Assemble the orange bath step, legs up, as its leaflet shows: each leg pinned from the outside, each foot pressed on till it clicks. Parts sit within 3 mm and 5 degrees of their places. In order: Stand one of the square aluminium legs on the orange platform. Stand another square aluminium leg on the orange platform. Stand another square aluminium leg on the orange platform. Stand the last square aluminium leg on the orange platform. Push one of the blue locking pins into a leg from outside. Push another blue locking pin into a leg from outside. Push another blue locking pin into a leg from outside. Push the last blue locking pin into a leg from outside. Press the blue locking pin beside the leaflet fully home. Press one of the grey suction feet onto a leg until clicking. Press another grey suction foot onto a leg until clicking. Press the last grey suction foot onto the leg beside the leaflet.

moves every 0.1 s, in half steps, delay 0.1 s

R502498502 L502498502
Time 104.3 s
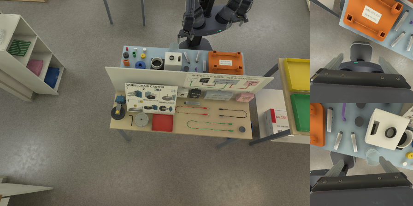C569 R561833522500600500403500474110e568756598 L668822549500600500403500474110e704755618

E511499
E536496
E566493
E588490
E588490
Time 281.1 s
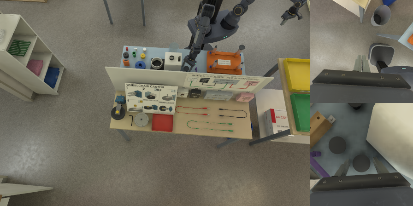C569 R570891485476594476429500570072e597768536 L783832565500600500405500468002e732758623

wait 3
R500500502500500500460
R500500502500500500460
R498498502500500500460
R498498502
R500498502500500500460
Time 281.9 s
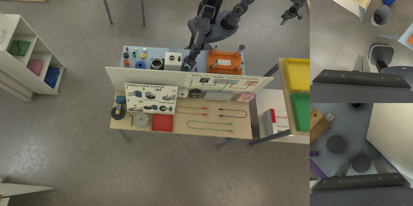C569 R569891485476594476429500570060e597768536 L783832565500600500405500468002e732758623

R500500502500500500460
R500492502500500500490
R500468502500500500490
R508440504498500500490
R529424518
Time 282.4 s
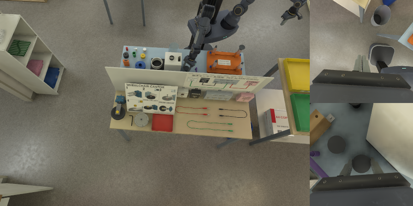C569 R570885485476594476429500570052e596764541 L783832565500600500405500468002e732758623

R552424531500502500500
R570434542
R581442547
R583446549
R585446551
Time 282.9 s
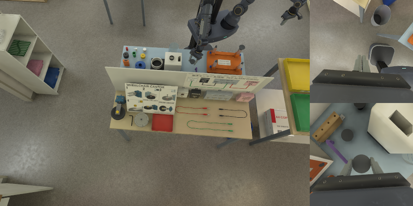C569 R586870494476594475429501571052e596755562 L783832565500600500405500468002e732758623

R585446551
R585446551502502500500
R583446549
R585446549
R587444551
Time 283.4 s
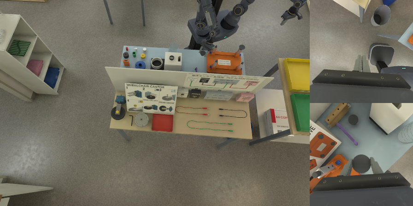C569 R608855507476594476430500571052e586754574 L783832565500600500405500468002e732758623

R585446551
R583446549
R581448547
R568458540500502500500
R548470529
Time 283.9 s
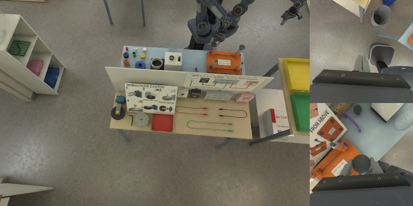C569 R629842519475594476430500571052e587754575 L783832565500600500405500468002e732758623

R523484515
R506494506
hold
hold
R502514502
